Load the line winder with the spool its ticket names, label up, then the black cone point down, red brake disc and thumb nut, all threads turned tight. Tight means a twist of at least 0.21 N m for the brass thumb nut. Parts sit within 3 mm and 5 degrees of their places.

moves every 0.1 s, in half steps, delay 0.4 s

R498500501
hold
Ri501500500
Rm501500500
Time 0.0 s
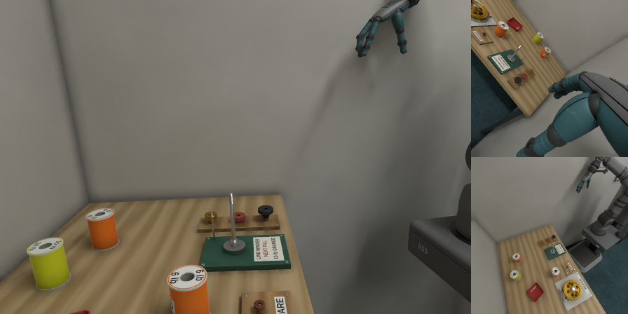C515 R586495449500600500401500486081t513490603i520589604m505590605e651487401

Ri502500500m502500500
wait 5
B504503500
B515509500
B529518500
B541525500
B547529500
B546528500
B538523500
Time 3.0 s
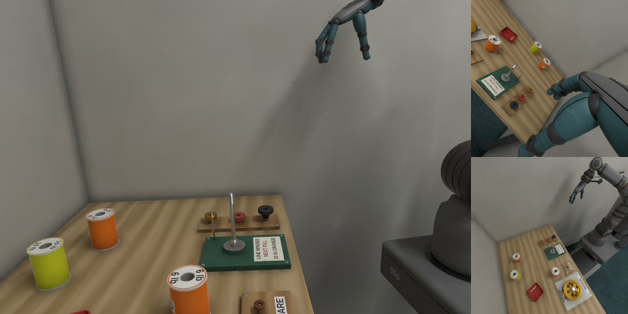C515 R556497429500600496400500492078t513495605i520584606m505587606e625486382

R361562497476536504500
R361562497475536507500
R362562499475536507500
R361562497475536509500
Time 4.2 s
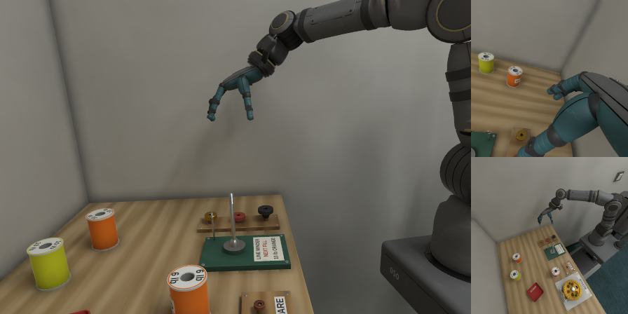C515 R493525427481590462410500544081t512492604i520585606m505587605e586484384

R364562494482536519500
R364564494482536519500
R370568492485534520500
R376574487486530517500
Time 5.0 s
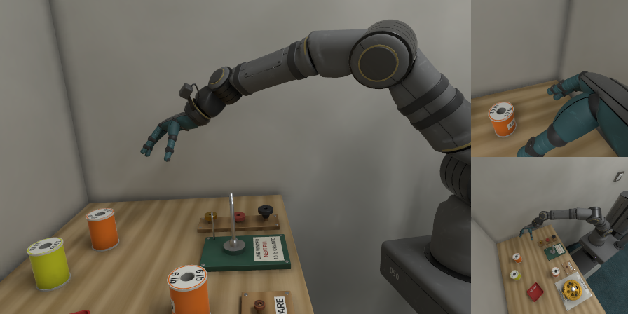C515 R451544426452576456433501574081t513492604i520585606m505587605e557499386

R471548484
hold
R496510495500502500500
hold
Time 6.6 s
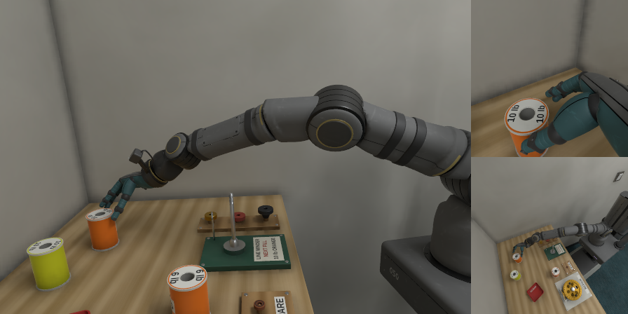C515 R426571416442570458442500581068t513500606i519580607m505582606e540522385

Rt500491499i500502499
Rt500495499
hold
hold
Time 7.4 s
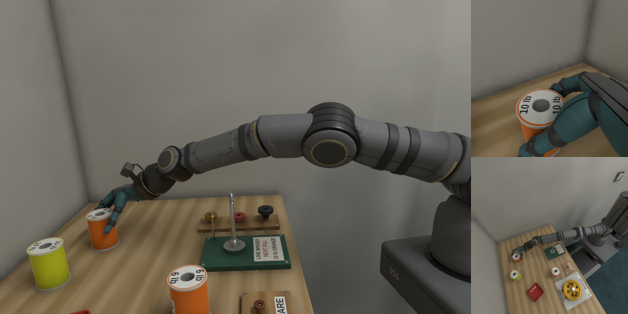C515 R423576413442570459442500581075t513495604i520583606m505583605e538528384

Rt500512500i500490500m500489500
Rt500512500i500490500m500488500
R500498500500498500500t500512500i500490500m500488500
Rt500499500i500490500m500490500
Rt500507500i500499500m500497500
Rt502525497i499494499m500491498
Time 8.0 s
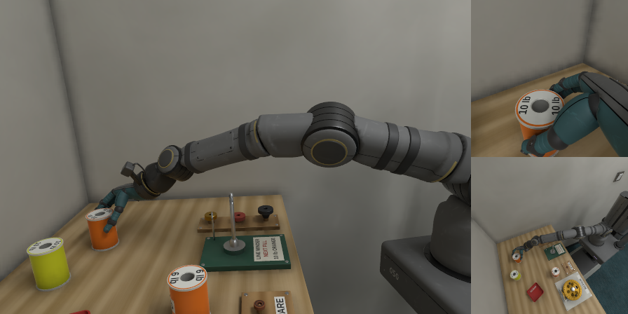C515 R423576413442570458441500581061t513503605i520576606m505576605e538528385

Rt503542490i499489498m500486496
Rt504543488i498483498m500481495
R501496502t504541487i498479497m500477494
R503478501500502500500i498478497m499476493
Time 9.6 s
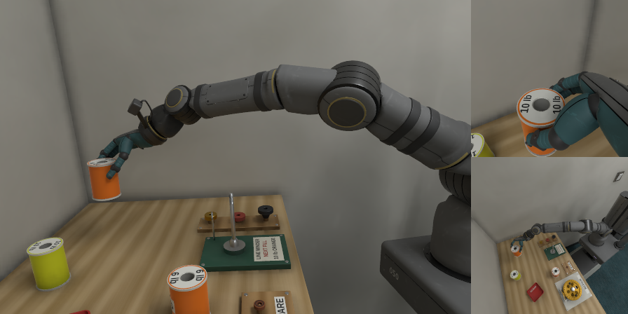C515 R432544412446570453434500575050t512509605i520571605m506571605e545512382

R612482473500448500500
R617486473500448500500
R621490473499448498500
R628492472499448498500t503534491
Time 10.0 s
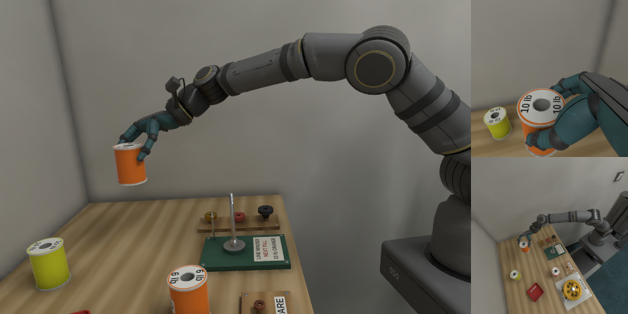C515 R448537408460570441417500556050t512509605i520571605m505571605e556499384

R633494470499448498500
R636496471500450500500t503535491i499483498m500481495
R630500472500452500500
R605512476499460498500
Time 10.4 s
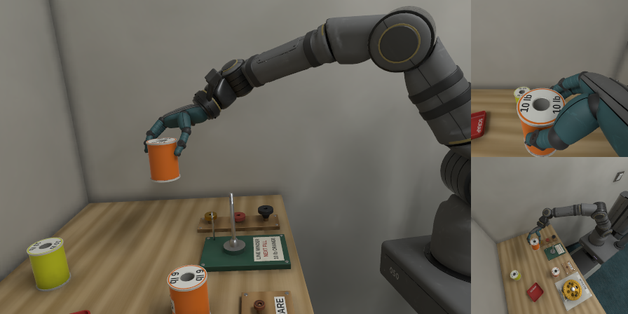C515 R466535403477570433405500532050t513509605i520571605m505571605e566492386

R573526483499470498500
R542526490
hold
hold
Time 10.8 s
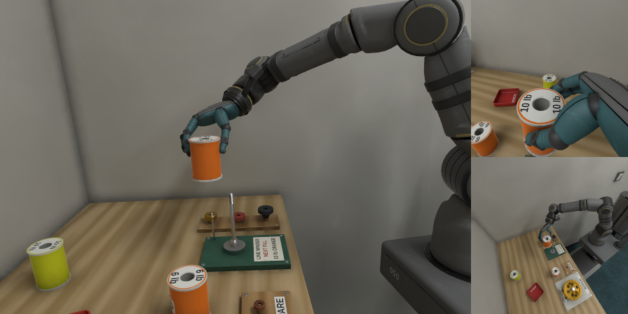C515 R487534398494570429400499507050t513509605i520571605m505571605e576487387

hold
hold
hold
hold
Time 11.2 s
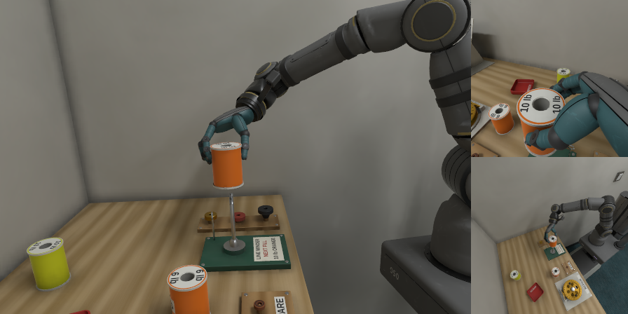C515 R494538397502570429400500498050t513509605i520571605m505571605e579486387

hold
R498500501
hold
R497500499
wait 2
R502516499503500501500
R504530500507500501500
R504544500
R503554501
R500570500
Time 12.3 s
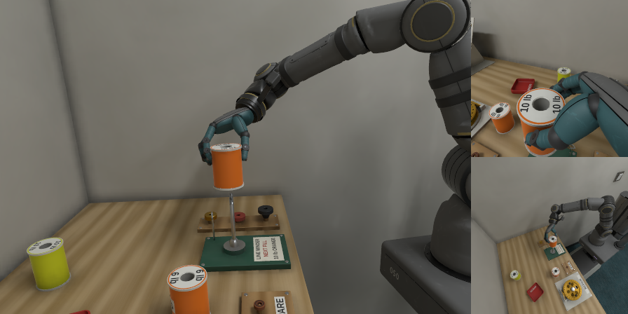C515 R494538396502570429400500497050t513509605i520571605m505571605e579486387

R500588500
R498600501
R501604502
R501590502
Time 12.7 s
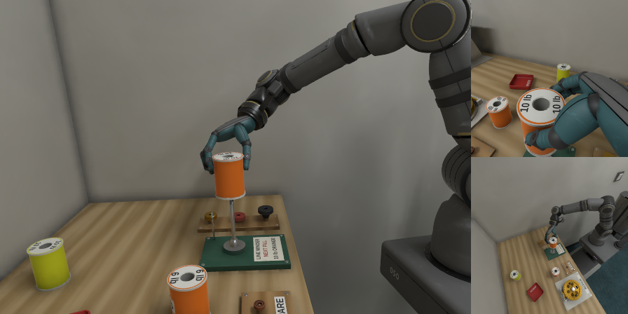C515 R495544396502572431400500497050t513509605i520571605m505571605e579486387

R500572500
R500554500
R500542500
R501528502
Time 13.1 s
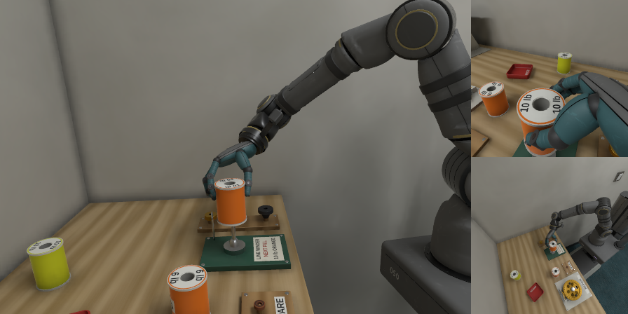C515 R495558397502572431400500497050t513509605i520571605m505571605e573488389

hold
hold
hold
hold
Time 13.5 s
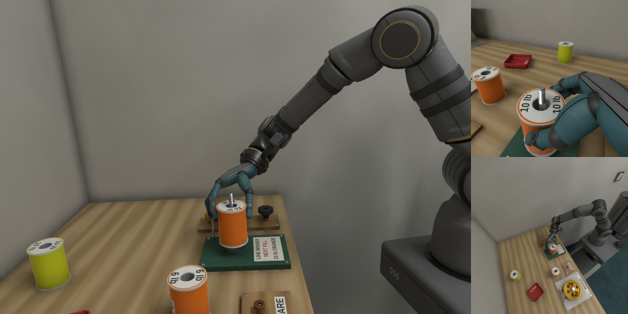C515 R495568397502572431400500497050t513509605i520571605m505571605e569491390

R498500501500498500500t502527495i499487499m500485497
Rt500509499i499496500m500495499
Rt500499500i500501500m500501500
R499496503t500499500i500501500
R499476513t500499500i500502500m500502500
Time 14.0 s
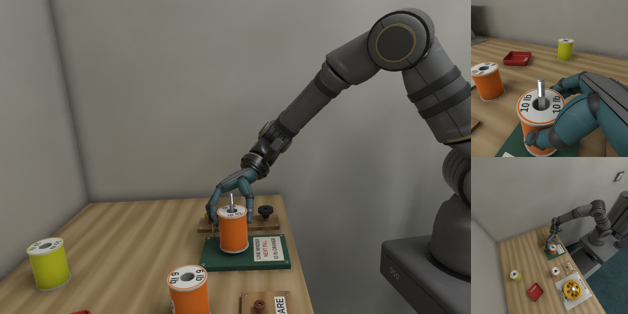C515 R495570397502572431400500497050t513509605i520571605m505571605e568492391

R499452529502500499500t500499500i500502500m500502500
R505432546511502500500t500495499i500506500m500506500
R513426553522502499500t500491499i500509500m500509500
R523436553535504500500t500493500i500507500m500506500
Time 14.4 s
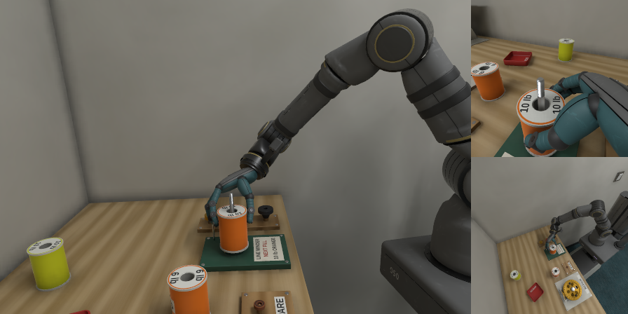C515 R495570397502572431400500496054t513506605i520572605m505573605e567492391

R530450548545502502500t500497501i500502500m500501500
R535462544549502502500i500498500
R536468543553502501500t500502500
R536474543553502501500
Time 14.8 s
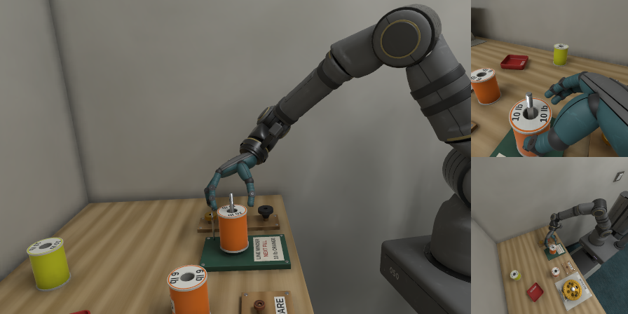C515 R496562402502575434400500497064t512502604i520578606m505578605e571490390

R536482543555502500500
R540494546555502500500
R541512550553502501500
R545544552548502501500
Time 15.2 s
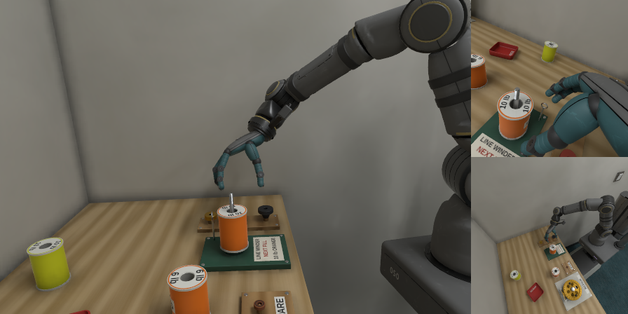C515 R500555410501589454400500498068t512499605i520579606m505579605e580485387

R544576555539502500500
R537590545528502499500
R524586531
R514560516508500499500
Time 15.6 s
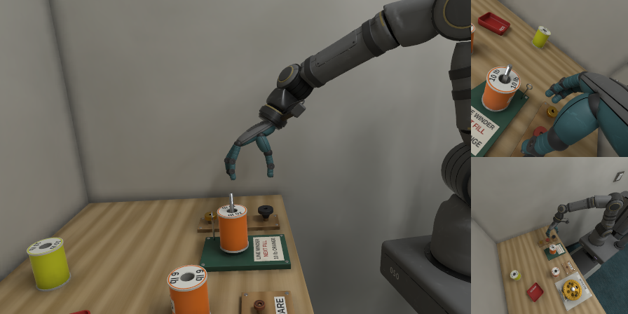C515 R507554418500598481400500500067t513500604i520579606m505579605e591483384

hold
R502514504
hold
hold
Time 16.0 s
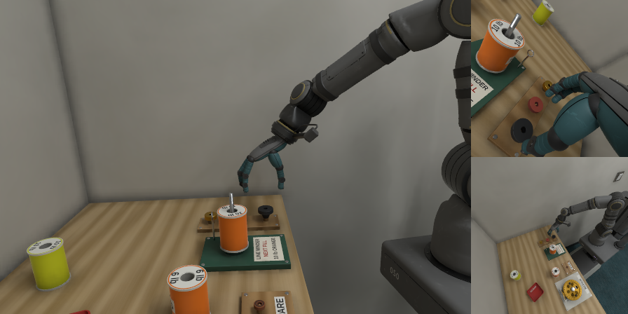C515 R513566425500600498400500501067t513500604i520579606m505579605e591482384

hold
R497518499t500504500i500498500m500497500
R497536499t500506500i500493500m500492500
R497550499t500506500i500490500m500495500
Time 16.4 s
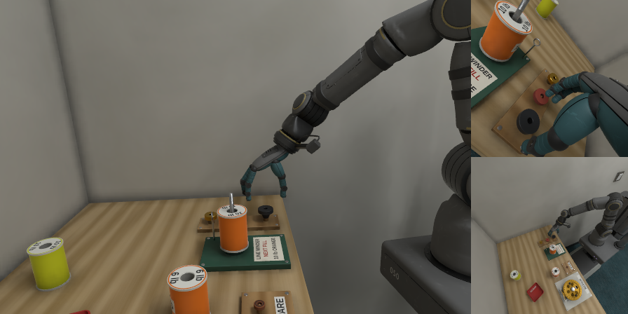C515 R514570426500600500400500500067t513500604i520579606m505579605e590483385

R499548498t500506500i500496500m500495500
R500536500t500505500i500496500m500496500
Rt500505500i500499499
Rt501515499i499493500m500492499
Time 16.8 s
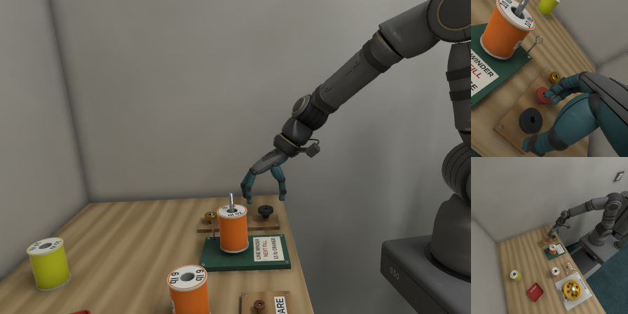C515 R513573426500600500400500501059t513504604i520575606m505575606e588483385

Rt500502500i500499500m500499500
Rt500498500
hold
Rt500502500i500497500m500497500
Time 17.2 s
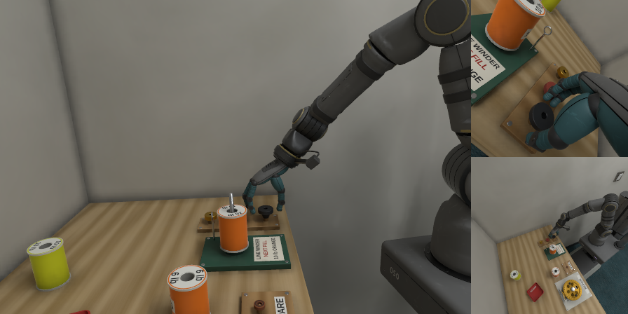C515 R513579426500600500400500501048t513510604i520570605m505570606e584484386

R497500499500498500500t500505500i500494500m500494500
Ri500495500
Rt500504500i500495500m500495500
Rt500504500i500495500m500495500
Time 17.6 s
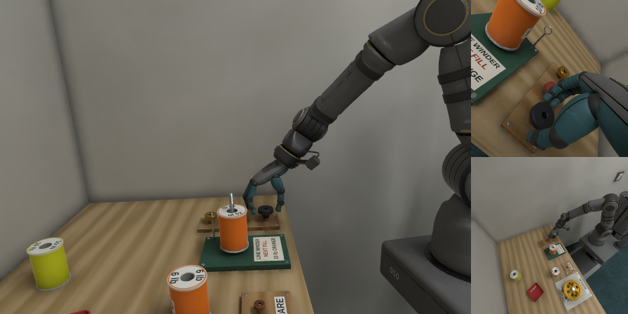C515 R513579426500600500400500501046t513511604i520569605m505569605e584484386

hold
Rt500499500i500499500m500499500
Rt501514497i499494498m500494497
R500496500t502527491i498487496m500488495
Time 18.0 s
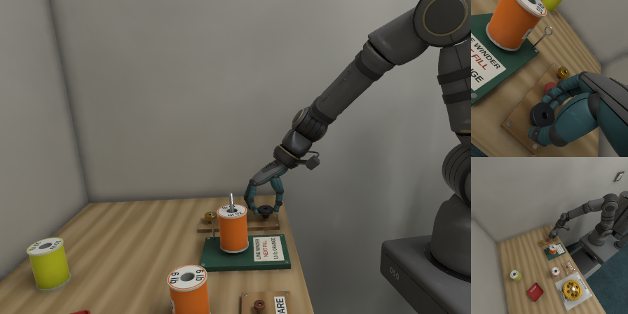C515 R513579426500600500400500500034t513516604i520562606m505563605e584484387

R500486500t503531489i498485496m500486495
R499468498t503528491i499487497
R495440493t502521494i499489498m499489497
R493412490t501516496i499492498m499491497
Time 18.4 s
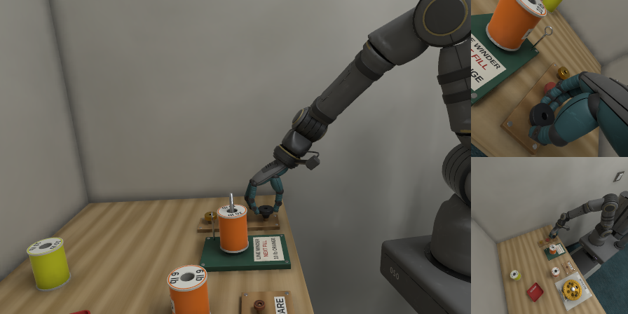C515 R513579426500600500400500500030t513517604i520560605m505560605e584484387

R489386485500498500500t501513497i499493498m499493498
R487370480500494500500t501510498i499495499m500494499
R478368466500488500500t501509498i499496499m500495499
R469376448500482500500t501508499
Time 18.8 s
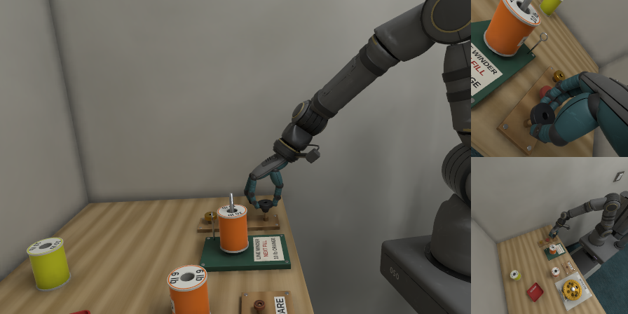C515 R513573426500600500400500500028t513519604i520559605m505560605e587483386

R455404422499472498500
R441434401499464498500t500509498
R432464386500456500500t500511497
R431486382500454500500
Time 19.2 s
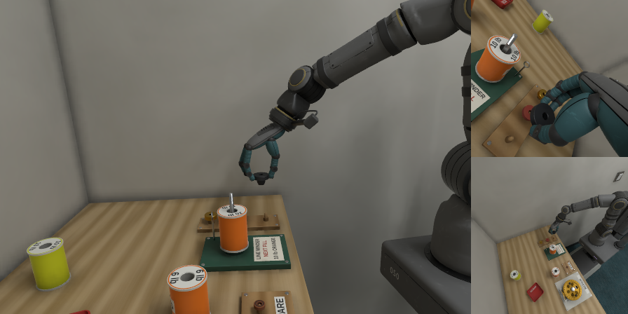C515 R511554422500600500400500496030t513518604i520560605m505560605e596482383

R441504399500462500500t501512498i500495499m500494498
R456514423498472501500t501513498i500494499m500493498
R474514455498482501500t501515497i499493499
hold
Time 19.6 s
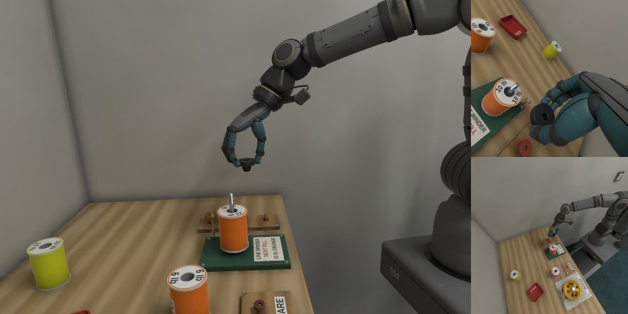C515 R502544408500600500403500477030t513518604i520559605m505560605e596482382

Rt501513497i499494499
Rt501512498m500494498
Rt501511498i500495499
Rt501510498m500495498
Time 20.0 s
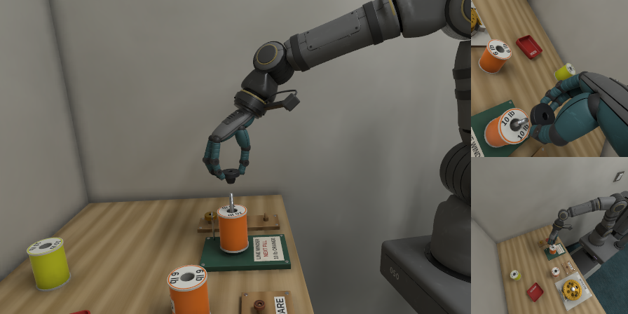C515 R495545396500600500407500463029t513518604i520559605m505560605e590482382

R498502501t501509498i499496499
R500514500
R500524500
R500530500t501511498m500495499
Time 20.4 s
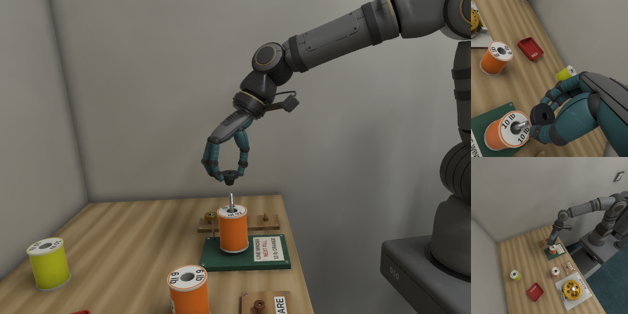C515 R495546395500600500408500462029t513518604i520559605m505560605e589483381

R500532500t501512498i500495499
R500536500t501513498m500494499
R500544500m500494498
R500554500t501512497
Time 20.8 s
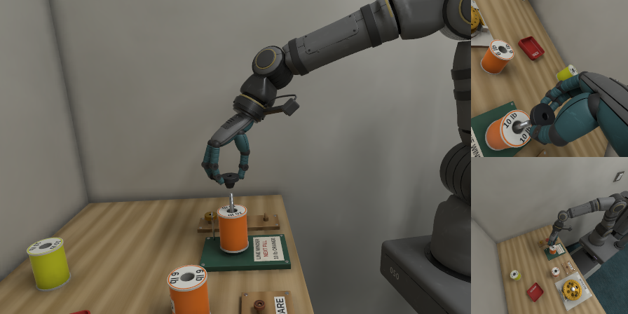C515 R495548395500600500408500462030t513518604i520559605m505560605e589483381

R498558501t500511498i499495499
R498554501t500509498i499496499m500495499
R499542503
R500526500
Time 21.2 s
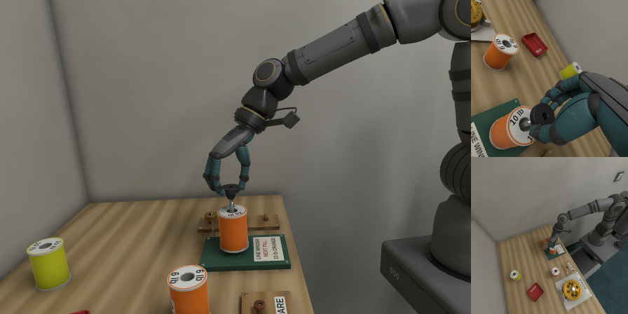C515 R495554395500600500408500462029t513518605i520559605m505560605e588483382

hold
R500504500t501510498
Rt501512497i499495499m500494498
Rt502514497i499494499m500493498
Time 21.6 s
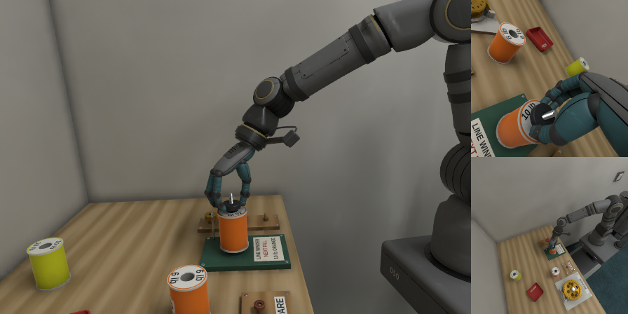C515 R495562395500600500408500462030t513518604i520559605m505560605e585484382

Rt502516496i499493498
Rt501512497i499494499m500494498
Rt500504500i500498500m500498500
R498498501500498500500t500499500i500501500m500501500
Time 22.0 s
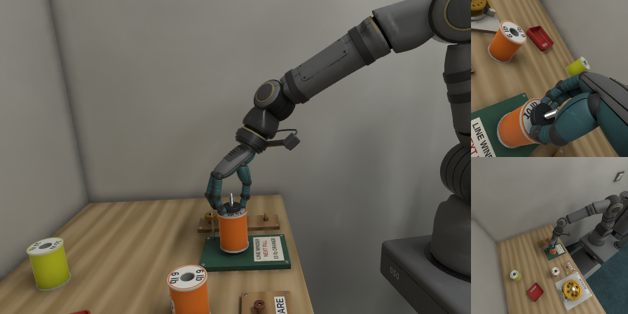C515 R495562395500600500408500462030t513518604i520559605m505560605e584484382

R498476501t500498500i500502500m500502500
R500448504t500498500i500503500m500502500
R501422522500496500500t500498500i500503500m500503500
R501416543500492500500t500495500i500506500m500506500
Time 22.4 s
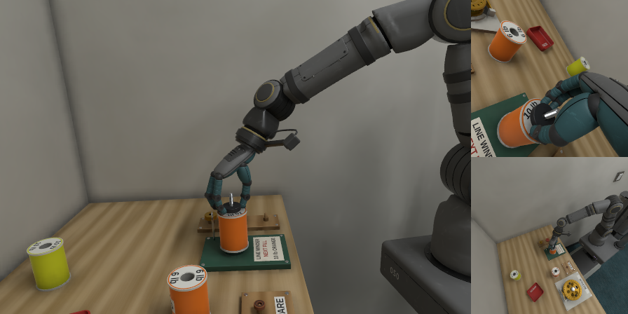C515 R495562395500600500408500462030t513517604i520559605m505560605e584484382

R503440582500482500500t500495500i500506500m500506500
R504476614500474500500i500505500
R507522630499472498500
R506562628500474500500e413538540
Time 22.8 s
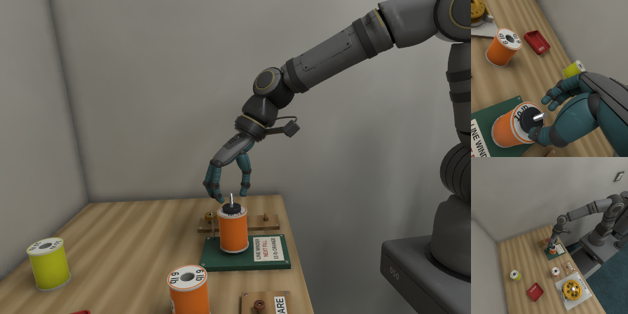C515 R495555396500600500408500460036t512515604i520563605m505563605e586483382

R505598607500480500500
R505618585
R503614557
R502596534
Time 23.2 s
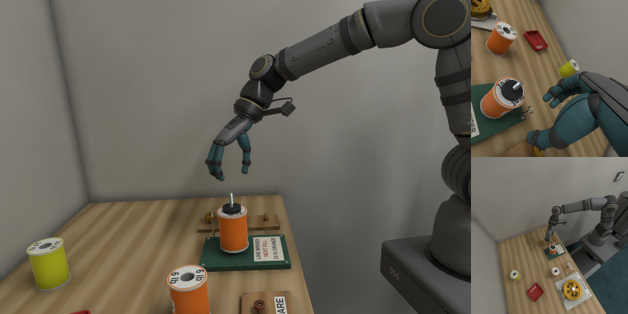C515 R496551413500600500414500449045t512511604i520568605m505568605e581485385

R501564517502498499500
hold
hold
R500504500500500500500
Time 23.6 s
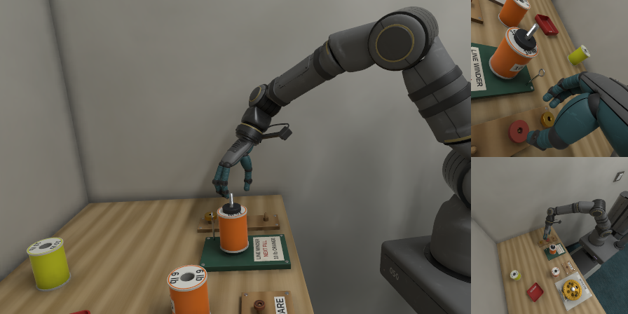C515 R497568426500600500418500443045t512510604i520568605m505568605e569491392

hold
hold
R499516498
R499534498
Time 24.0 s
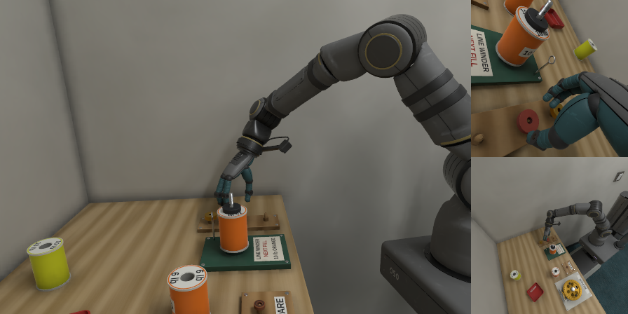C515 R497574427500600500418500443045t512510604i520568605m505568605e566494394

R499548498
R499548498
R500534500
hold
R500508500
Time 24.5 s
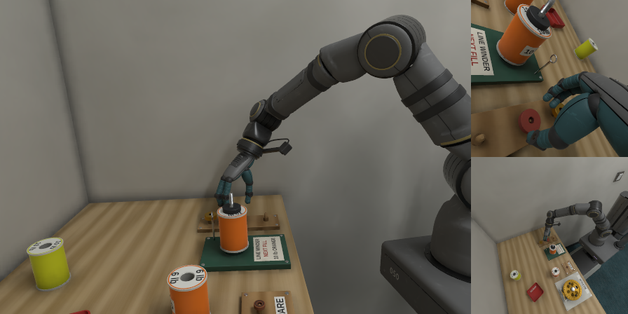C515 R497576427500600500418500443045t512510604i520568605m505568605e565494394

hold
hold
hold
R500500500500498500500t500504500i500497500m500497500
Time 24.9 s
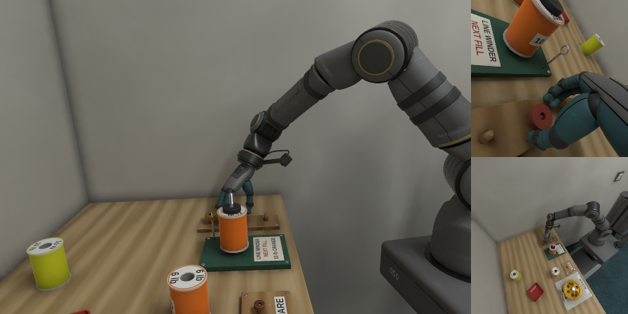C515 R497582427500600500418500443045t512510604i520568605m505568605e563496395

Rt500506500i500492500m500492500
Ri500495500m500495500
Rt500505500i500495500m500495500
Rt500504500i500495500m500495500
Rt500504500
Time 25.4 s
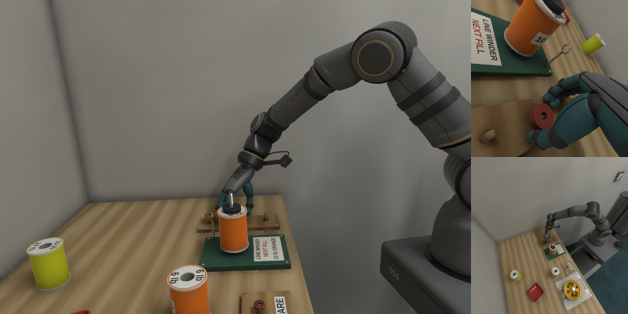C515 R497582427500600500418500443043t512512604i520567605m505567605e563496395

Rt501500500i500499500m500499500
R499496498t501512497i499496499m500496498
R499484498t502523493i499490497m500491496
R498464496t502526492i498488497m499489496
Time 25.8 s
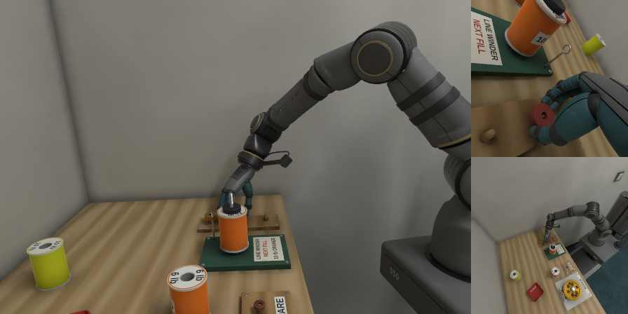C515 R497582427500600500418500442031t512517605i520560605m505560605e563496395

R499432492i498487497m499488496
R498400486500498500500t502522494i498488497
R498374477500496500500t501519494m500490497
R497362464500492500500t501517496i499491498m501492498
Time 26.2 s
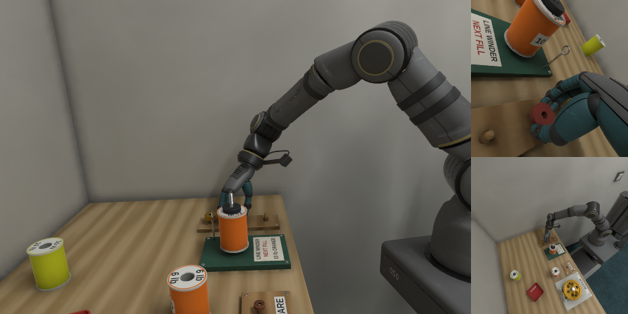C515 R497581427500600500418500442027t513520604i520559605m506559605e563496395

R496372436500482500500t501514496i499493498m501493498
R495392408500472500500t500511498i499494499m501494499
R493428379500462500500t500509498i499495499m500495499
R493462365499456498500m500496499
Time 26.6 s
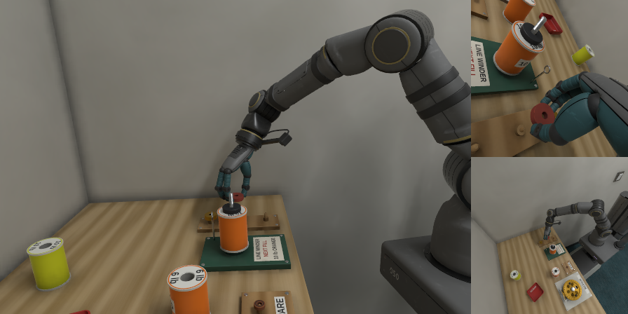C515 R497567424500600500419500441026t513520604i520559605m504559605e568492393

R493492379499460498500t500509498i500495499
R496510406499468498500t500508498
R497512443498480501500t501509498
Rt501510498m500495498
